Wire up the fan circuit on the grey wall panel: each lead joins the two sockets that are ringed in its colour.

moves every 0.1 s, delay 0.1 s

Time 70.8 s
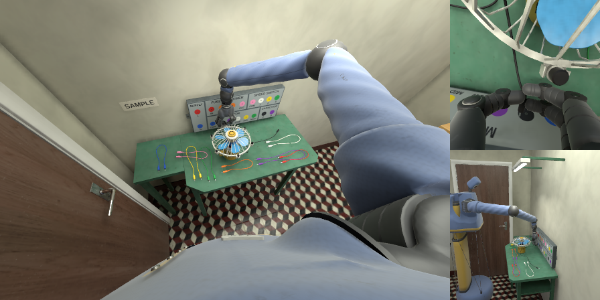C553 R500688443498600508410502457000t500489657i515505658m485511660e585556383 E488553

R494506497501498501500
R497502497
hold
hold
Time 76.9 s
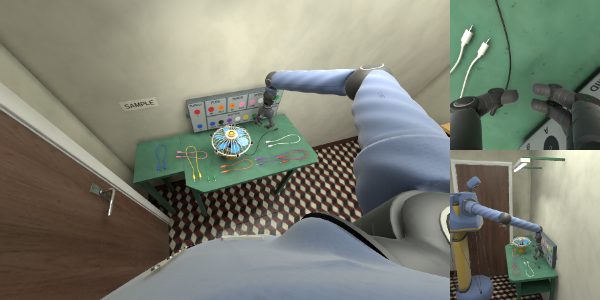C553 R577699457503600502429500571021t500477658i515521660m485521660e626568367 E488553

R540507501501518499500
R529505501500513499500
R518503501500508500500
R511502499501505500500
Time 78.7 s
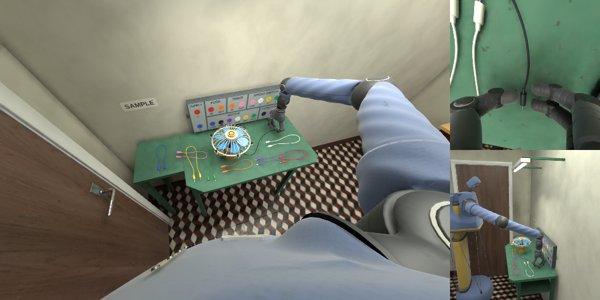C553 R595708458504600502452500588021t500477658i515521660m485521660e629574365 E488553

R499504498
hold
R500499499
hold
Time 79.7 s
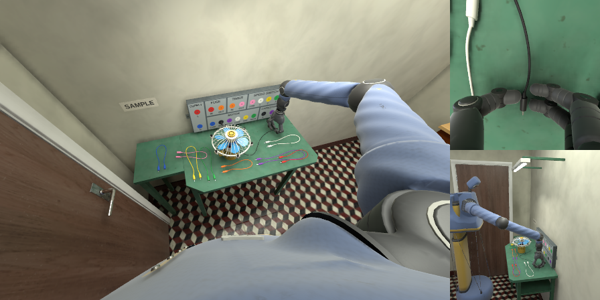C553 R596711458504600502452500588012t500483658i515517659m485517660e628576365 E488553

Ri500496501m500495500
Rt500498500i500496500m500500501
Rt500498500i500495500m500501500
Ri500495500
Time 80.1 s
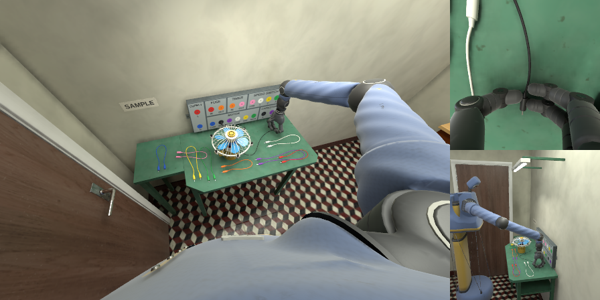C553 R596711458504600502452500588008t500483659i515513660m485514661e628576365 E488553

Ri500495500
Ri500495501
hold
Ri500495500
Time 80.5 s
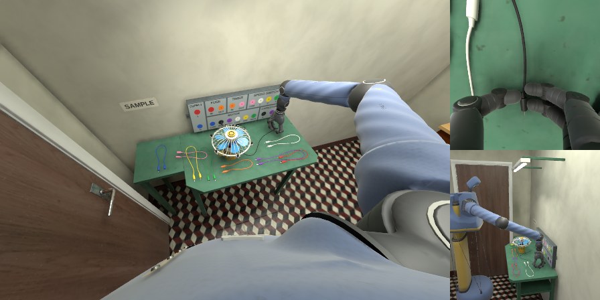C553 R596711458504600502452500588007t500482659i515508660m485515660e628576365 E488553

Rt500504499i500499499m500497499
Rt500509496i500495497m500493497
Rt500513493i500492495m500489495
Rt500513492i500490494m500489494
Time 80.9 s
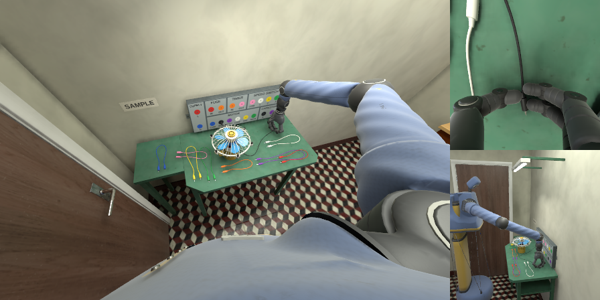C553 R596711458504600502452500588002t500485658i515505659m485514660e628576365 E488553

Rt500511494i500492495m500490495
Rt500507497i500495498m500492497
Rt500506497i500496498m500493497
Rt500507497m500492497
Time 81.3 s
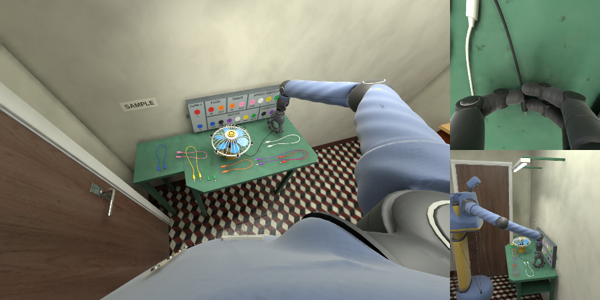C553 R596711458504600502452500588001t500486658i515504659m485514660e628576365 E488553

Rt500509496i500494497m500491496
hold
Rt500510494i500493495m500490495
Rt500511494i500491495m500488495
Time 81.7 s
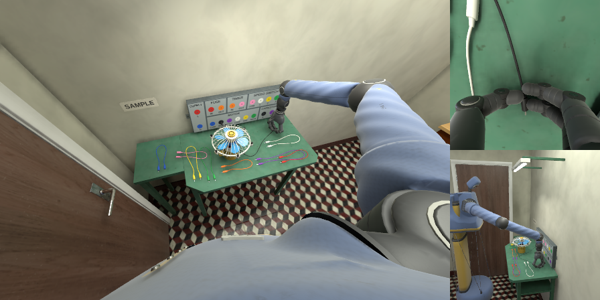C553 R596711458504600502452500588000t500486658i515504660m485514660e628576365 E488553

Ri500492495m500489495
R499499498t500509495i500493496m500490496
Rt500511494i500492495m500489495
Rt500512493i500491494m500488494
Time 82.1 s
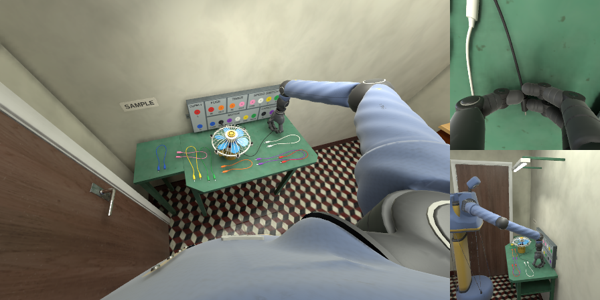C553 R595711458504600502452500588000t500486658i515504660m485514660e628576365 E488553

Rt500513493m500487494
hold
hold
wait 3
R496493501500493500500
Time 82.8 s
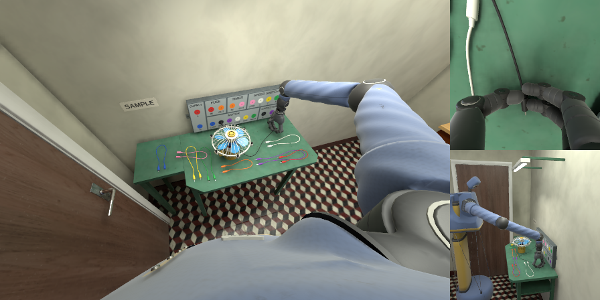C553 R595711458504600502452500588000t500487658i515504660m485514660e628576365 E488553

R493485504500485500500e493491506
R489478507501477499500t500511493i500491495m500488494e493485507
R486475509501471499500t500512493e491485508
R484476510501466499500t500513492i500490494m500487493e490483507
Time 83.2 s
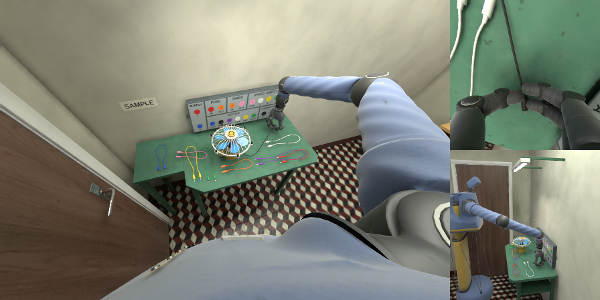C553 R592705460504600504432500573000t500486658i515504660m485513661e628571366 E488553

R484479511502464499500
R484483511502464499500
R485486512502464499500
R485487511502466500500
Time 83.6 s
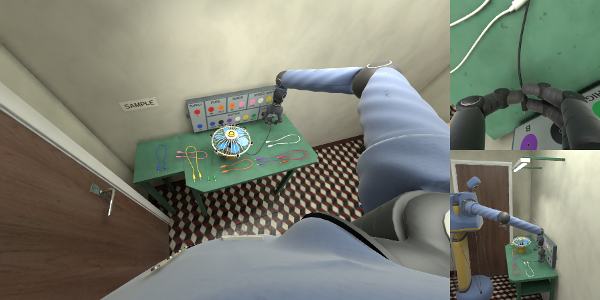C553 R586697466502600508404499529000t500487658i515504660m485513661e626563368 E488553

R486488509502470500500e490490505
R490490507502477500500
R492493504502483500500
R495495502501489500500
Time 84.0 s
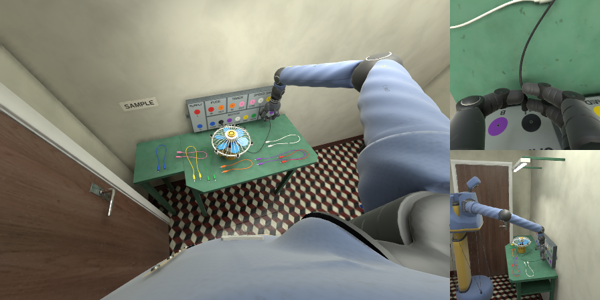C553 R580693470498599511401499486000t500487658i515504660m485513661e623558370 E488553

R497496501501494500500t500510495i500492496m500489495
Rt500506497i500495497m500492497
R499498498500499500500
R499498498
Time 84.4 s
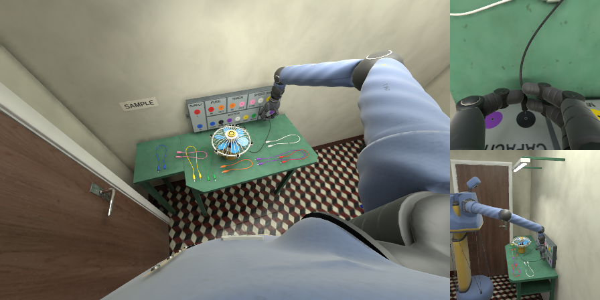C553 R580693471497599512402499480000t500486659i515504661m485514662e623557370 E488553

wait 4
R500498498
hold
hold
R500498499
hold
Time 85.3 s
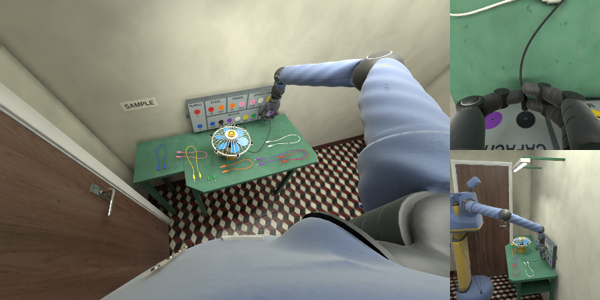C553 R580693471497599511402499480000t500486659i515504661m485514662e623557370 E488553

R499498499
R497498502501502500500
R496497505501503500500
R496497505501503500500
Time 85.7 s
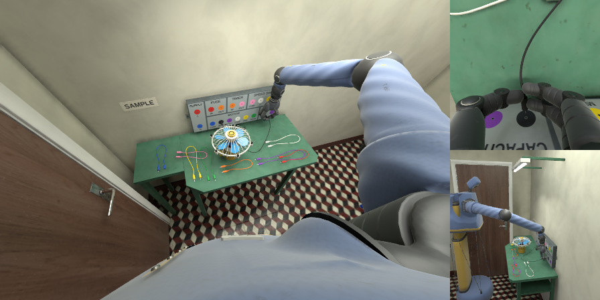C553 R579693472497599512402499482000t500486659i515504661m485514662e623558370 E488553

R497498504
R498500503501501500500
R498500503
R498501503
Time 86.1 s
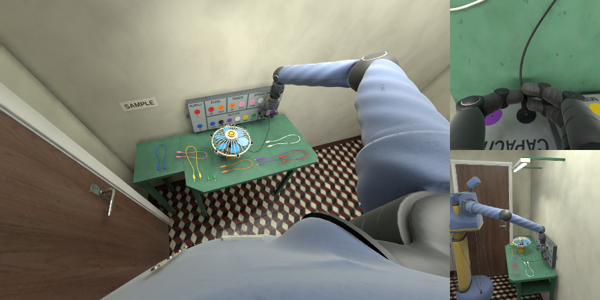C553 R579693474497599513401499484000t500486659i515504661m485514662e621558371 E488553

R498501503
R498500503
R498498503t500507496
R498498504t500509495i500493496m500490495
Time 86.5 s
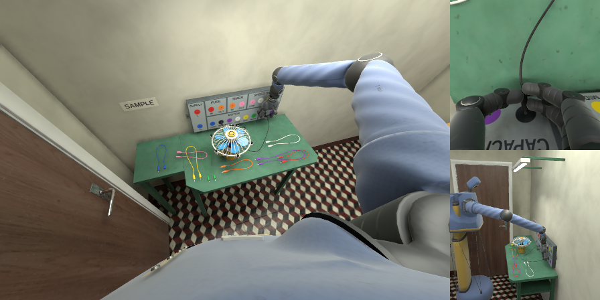C553 R578694476497599513401499484000t500486659i515504661m485514662e619560372 E488553

R498497506t500510494i500492495m500489494
R497498508t500511494m500488494
R496497509t500512493i500491494m500487493
R496498509t500514492i500490493m500486492
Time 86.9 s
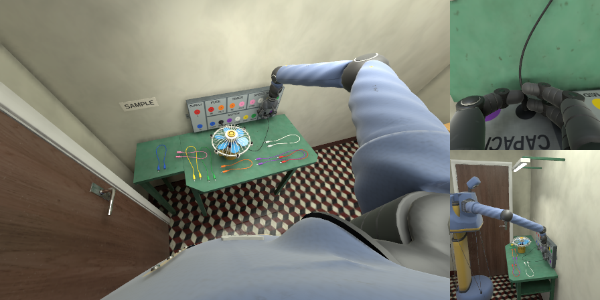C553 R577694478497599513401499484000t500486659i515504660m485514661e616560374 E488553

R498499506
R499498503t500513492
R500498500m500486493
hold
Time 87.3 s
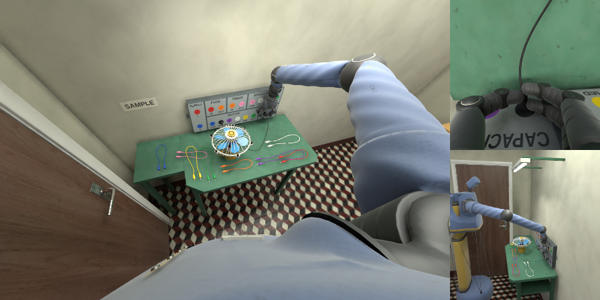C553 R577694479497599514401499484000t500486658i515503660m485514661e615561374 E488553

hold
R499497498500500500500
hold
R499498499
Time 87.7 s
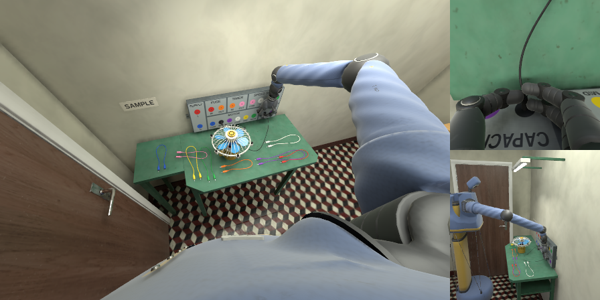C553 R577694478497599514401499484000t500486658i515503660m485513661e617560373 E488553

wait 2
R499498498
hold
R500498498
hold
Rm500487493
Rt500508495i500497496m500492495
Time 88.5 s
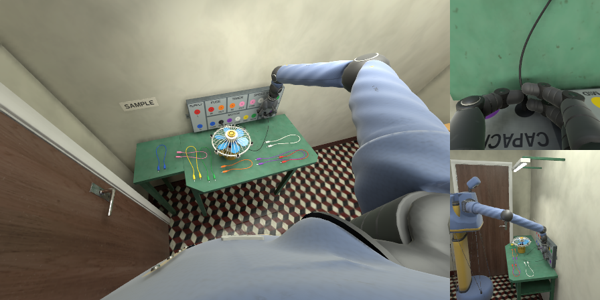C553 R577693478497599513401499484000t500486658i515504660m485513661e617560373 E488553

Rt500499498i500508499m500501497
Rt500492500i500516500m500507499
Rt500491500i500516500m500507499
Rt500492501m500507500
Rt500497500i500504500m500503500
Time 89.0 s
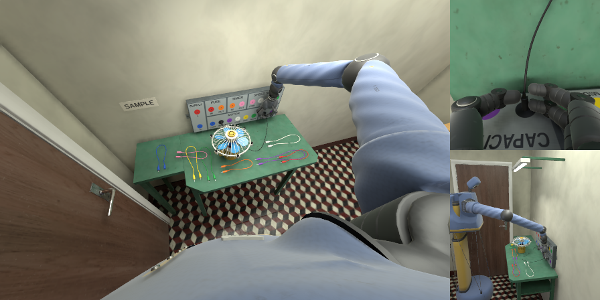C553 R578693478497599513401499484018t500479658i515519660m485520660e617560373 E488553

hold
Rm500499500
hold
R499496498
R500490497
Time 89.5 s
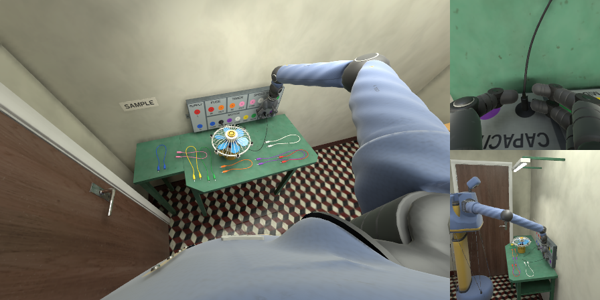C553 R577693478497599513401499484022t500477658i515521660m485521660e617560373 E488553

R501484494500498500500
R502487486499491500500
R503494477499484500500
R504501468498476499500
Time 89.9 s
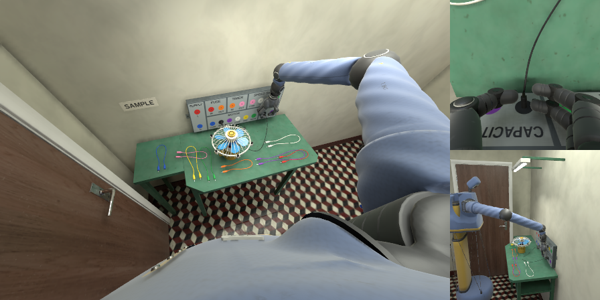C553 R579689472496599512404499472022t500477658i515521660m485521660e623556370 E488553

R504504461498469499500
R504506456498463498500e518489490
R505508453498461498500e517489491
R504509452497460498500
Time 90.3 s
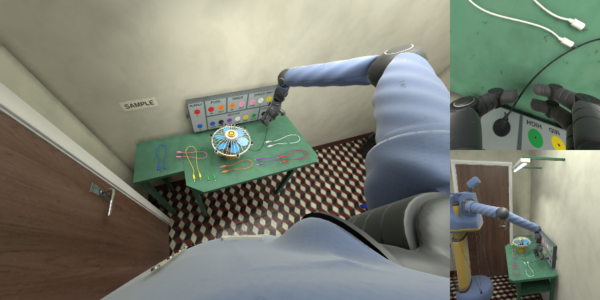C553 R580692457494599508426501433022t500477658i515521660m485521660e630552366 E488553

R504511452497460498500
R503512453498461499500e518507488
R504512453499461499500e523515483
R504512455499462498500e518513486
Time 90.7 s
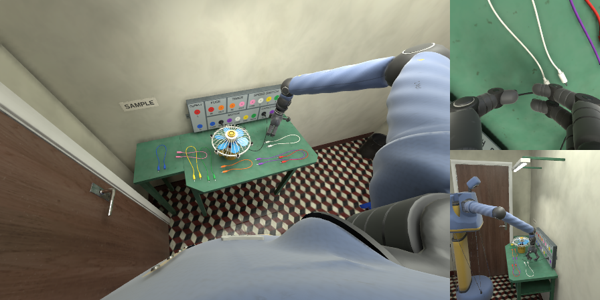C553 R583697437494600502475500403022t500477658i515521660m485521660e639549361 E488553

R502509460500465499500
R501509467499472499500e509507492
R500506476500480499500e509511492
R500504484500488499500
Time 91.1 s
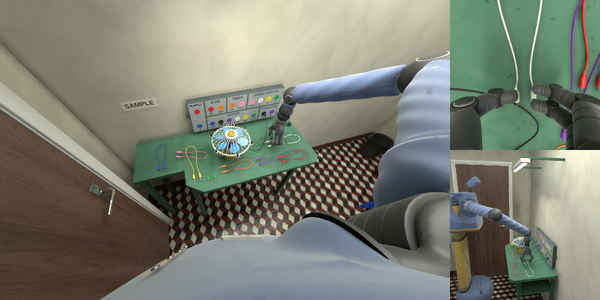C553 R584702422495600499521500402022t500477658i515521660m485521660e647553355 E488553

R501502490500493500500
R500499495
R499499497499499500500
R499498499
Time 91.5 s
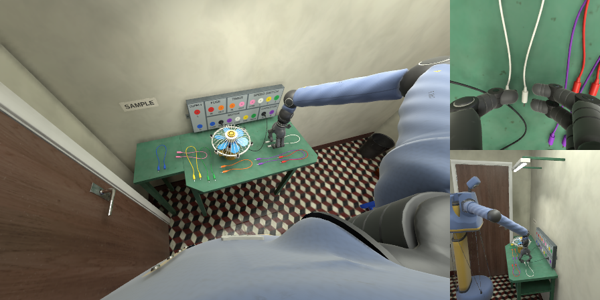C553 R584704418496600499531500405022t500477658i515521660m485521660e649554353 E488553

R499498500500500500500
hold
hold
hold
R499504496505500501500
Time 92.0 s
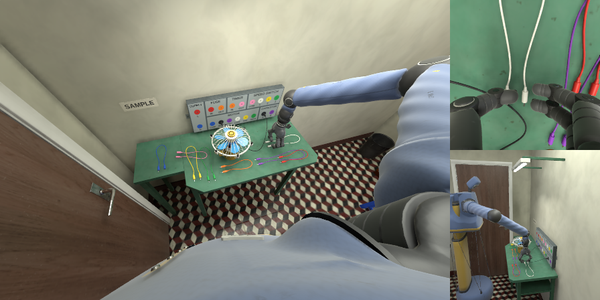C553 R584704419496600498531500405022t500477658i515521660m485521660e649554353 E488553

R499510494509501502500
R500514493508501502500
R499512495
R500508494498500500500
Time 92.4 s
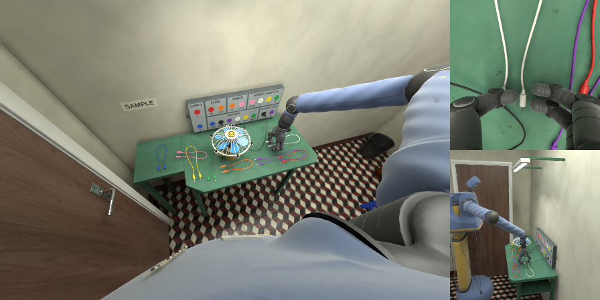C553 R584708417493599508530509405022t500477658i515521660m485521660e653557350 E488553

R501504492494500499500
R501501492494500498500
R501502493494500498500t500501501
R501502495
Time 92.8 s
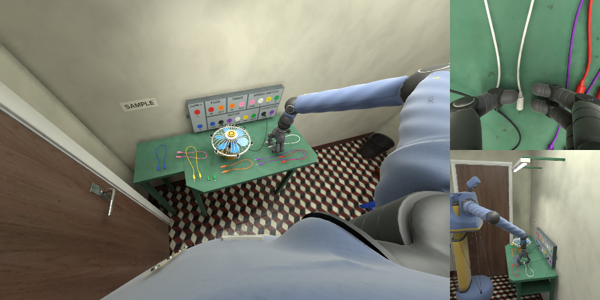C553 R585710414495600500530502405021t500478658i515521660m485521660e651558352 E488553

hold
Ri500500501
Rt500499501
Rt500500501
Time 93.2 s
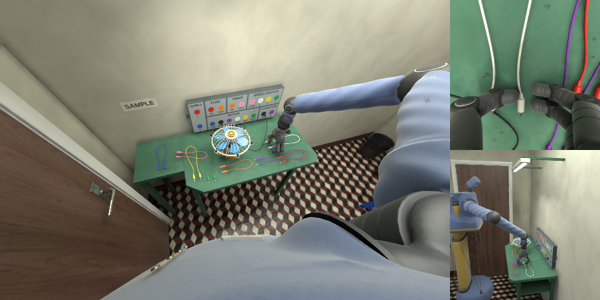C553 R585711414496600499530500405020t500478658i515521659m485521660e650558352 E488553

Rt500504500i500496501m500495500
Rt500505500
Ri500496501
Rt500503500i500496500m500495500
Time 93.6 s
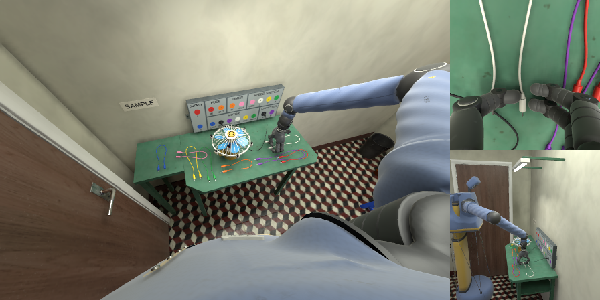C553 R585711414496600499530500405012t500483659i515517660m485516660e650558352 E488553

Rt500503500i500496500
Rt500503500i500496500m500495500
Rt500499500i500496501m500500501
Ri500496501m500501500
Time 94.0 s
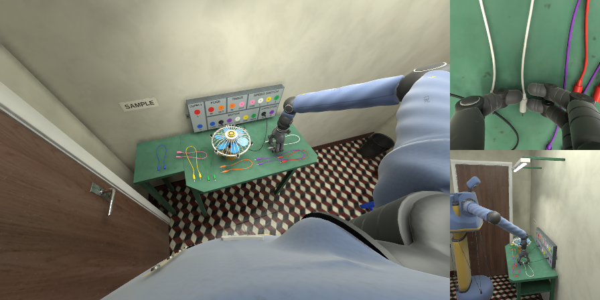C553 R585711414496600499530500405006t500485659i515513659m485513660e650558352 E488553

Ri500496501
Ri500496500
Rt500503499i500499500m500497499
Rt500509496i500496498m500492497
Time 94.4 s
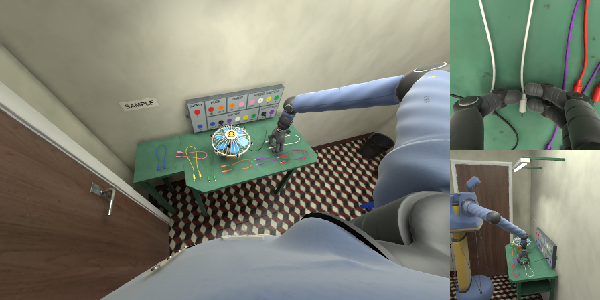C553 R585711414496600498530500405005t500483658i515508659m485514660e650558352 E488553

Rt500513493i500493495m500489494
Rt500512493i500492495m500489494
Rt500508496i500495498m500492497
Rt500504498i500499500m500494498
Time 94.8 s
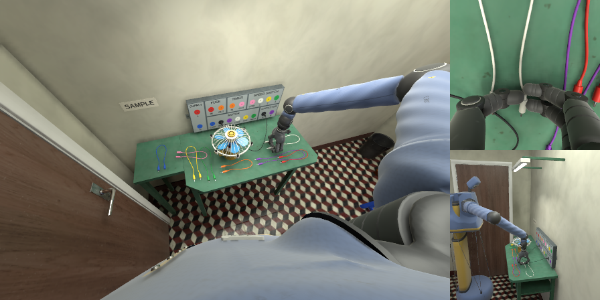C553 R585711414496600498530500405000t500487657i515505657m485512659e650558352 E488553

hold
Rt500505498
hold
R499499499
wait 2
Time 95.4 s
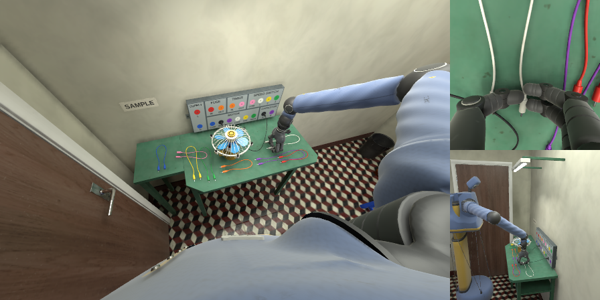C553 R585711414496600499530500405000t500487658i515506658m485512660e650558352 E488553

Rt500506496i500497498m500492497
Rt500506497i500497499m500493498
Rt500507496i500496498m500492497
Rt500508495i500495498m500491496
Rt500510494i500494497m500490495
Rt500511494m500489495
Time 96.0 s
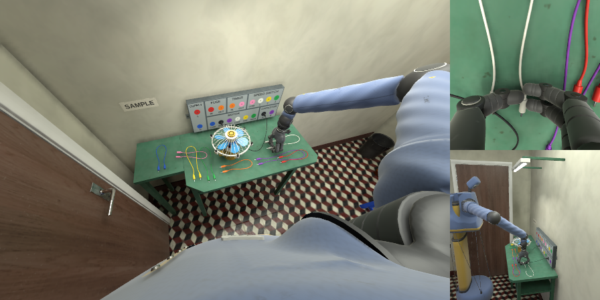C553 R585711414496600499530500405000t500487658i515505658m485512660e650558352 E488553

Rt500512493i500493496m500488494
hold
Rt500512492m500487494
R499492498
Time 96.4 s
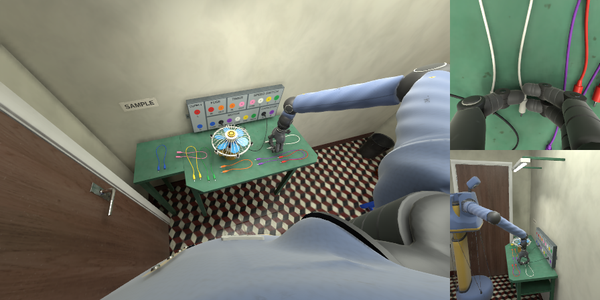C553 R585711414496600499530500405000t500488658i515505658m485512660e650558352 E488553

R499482498
R500467501500503500500t500511494i500494497m500489495
R501455504500506500500t500508496i500497499m500492497e508481494
R505444510500513499500t500507496e508477493
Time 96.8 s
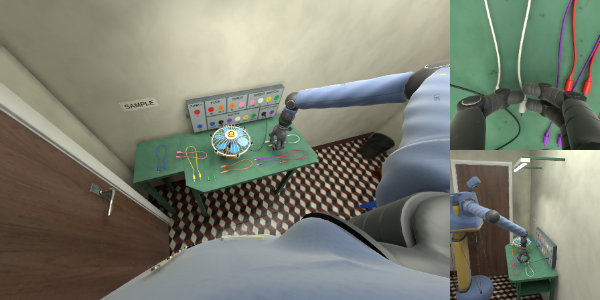C553 R585702414495600499527500404000t500488658i515505659m485511660e652555350 E488553

R509436517500522499500t500508495i500496498m500491496
R511431523499528499500t500510494i500495497m500490495
R512429524499530499500t500511493i500494496m500489494e503477496
R512428524499530499500t500512493i500493496m500488494e499475499
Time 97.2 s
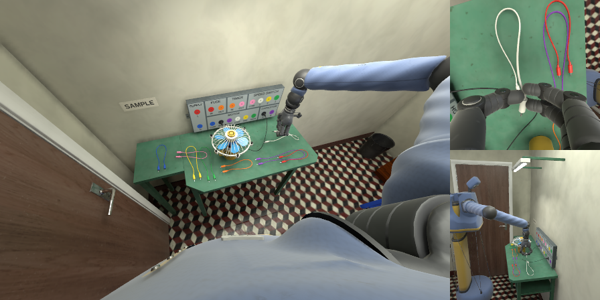C553 R589675423496600501495500400000t500488659i515505659m485512661e657545346 E488553

R511427524499530499500t500513492i500492495m500487494e496474501
R510426522499529499500
R509425520499527499500
R508430516499524499500
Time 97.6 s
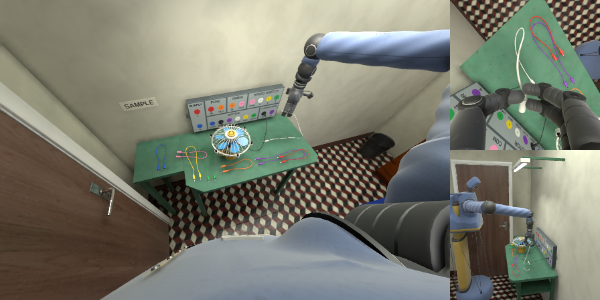C553 R595640434497600501450500414000t500488659i515504659m485511661e657532344 E488553

R506438512499520499500e492479504
R504443510500517499500e490472504
R503445508500516499500e488463502
R502445506500515500500e487458500
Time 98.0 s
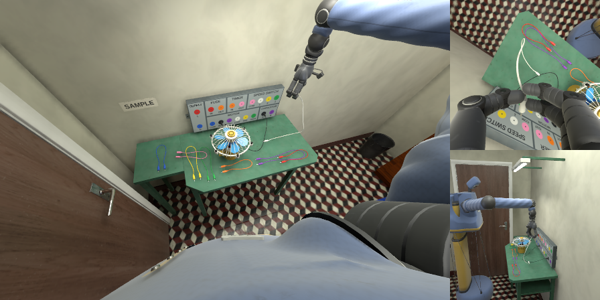C553 R598616439498600502428500430000t500488659i515504659m485511661e654520343 E488553

R501444505500513500500e485455498
R502440504500513500500t500512493i500493496e483453497
R502437504500514500500t500509495i500496498m500490496e481453496
R502439504500514500500t500506497i500498499m500492497e480455495
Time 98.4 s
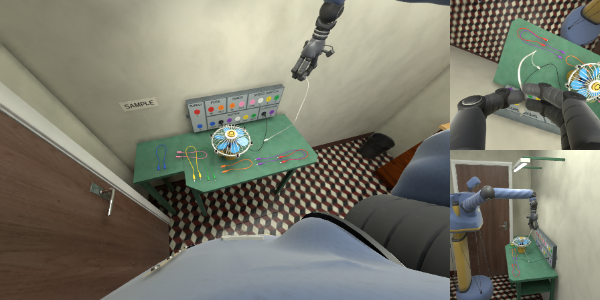C553 R599592441497600503416499446000t500488659i515504659m485511661e649500340 E488553

R501445503501513499500t500507496i500497498e479459496
R500456502501510499500e481468497
R500467502500507500500e484476499
R504479502500504500500e489486501
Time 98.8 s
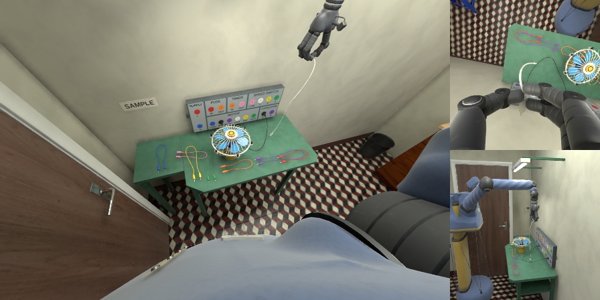C553 R600572443498600504408500460000t500487659i515505660m485512661e643484337 E488553

R507487503500503500500e492493503
R509493503
R508496502
R505498501500500499500
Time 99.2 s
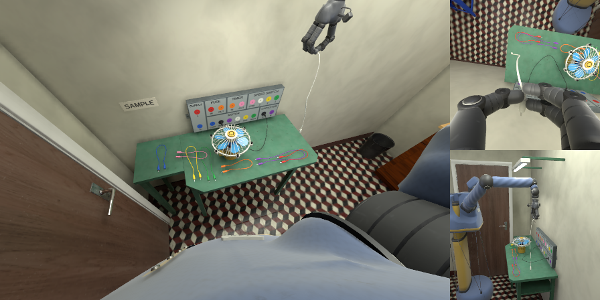C553 R603569445498600504407499463000t500487659i515505660m485512661e641482337 E488553

R503498500
R501498499
R502498499
R505498500
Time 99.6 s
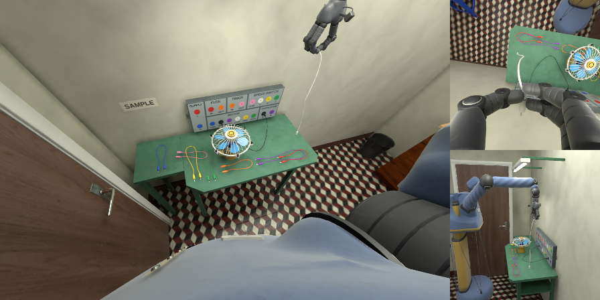C553 R605569446498600504407500463000t500487659i515505660m485512661e641482337 E488553

R507499502
R507506502
R506516502
R504526501e504514506
